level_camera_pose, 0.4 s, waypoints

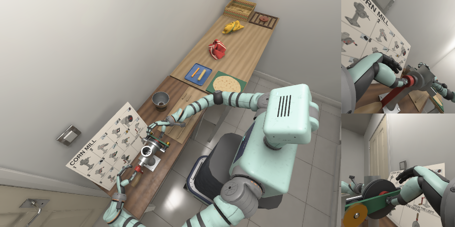R -92 792 325, -45 33 -83, -78 -60 18, 52, tips 12 7 104, 18 72 105, 3 72 105. L -193 812 154, 72 0 69, 69 0 -72, 25, tips 13 -20 105, 17 -58 105, 3 -58 105. Base. Camera 982, 0 86 51, 100 0 0
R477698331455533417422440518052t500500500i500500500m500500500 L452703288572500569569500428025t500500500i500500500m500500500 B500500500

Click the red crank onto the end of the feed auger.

R476698329455532417423439519039t501510500 L453703291572500569569500428012t499498499
